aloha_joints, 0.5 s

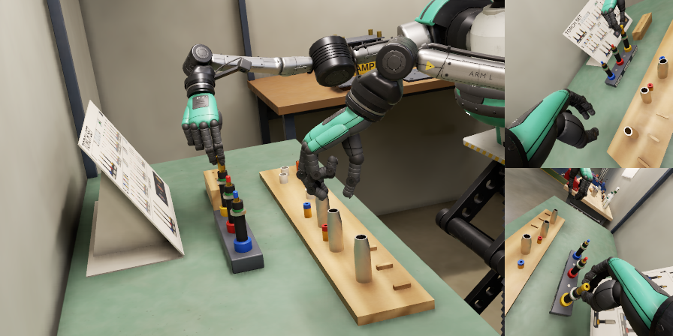R joints 87 12 -46 34 87 -86 -59, 653 -92 143, -5 8 -100, 23 97 6, 4, tips 15 37 124, 24 61 126, 6 51 125, -10 43 57, -22 42 52. L joints 86 73 -66 106 90 -67 2, 522 287 179, 0 0 -100, -87 50 0, 23, tips 15 -27 124, 24 -66 126, 7 -65 126, -10 -40 66, -21 -39 59. Torso joints 251. Base. Camera 774 1106 519, -15 -93 -32, -97 20 -12
[1.499, 1.281, -1.149, 1.843, 1.562, -1.176, 0.032, 0.24, 0.015, -0.027, 0.124, 0.024, -0.066, 0.126, 0.007, -0.065, 0.126, -0.010, -0.040, 0.066, -0.021, -0.039, 0.059, 1.516, 0.216, -0.810, 0.595, 1.515, -1.510, -1.032, 0.04, 0.015, 0.037, 0.124, 0.024, 0.061, 0.126, 0.006, 0.051, 0.125, -0.010, 0.043, 0.057, -0.022, 0.042, 0.052, 0.251, 0.000, 0.000, 0.000]

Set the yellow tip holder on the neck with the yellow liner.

[1.497, 1.281, -1.150, 1.841, 1.563, -1.173, 0.030, 0.24, 0.015, -0.027, 0.124, 0.024, -0.066, 0.126, 0.007, -0.065, 0.126, -0.010, -0.040, 0.066, -0.021, -0.040, 0.058, 1.389, 0.454, -0.952, 1.216, 1.194, -1.270, 0.012, 0.00, 0.018, 0.045, 0.122, 0.023, 0.055, 0.124, 0.006, 0.049, 0.124, -0.011, 0.042, 0.056, -0.022, 0.042, 0.051, 0.252, 0.000, 0.000, 0.000]
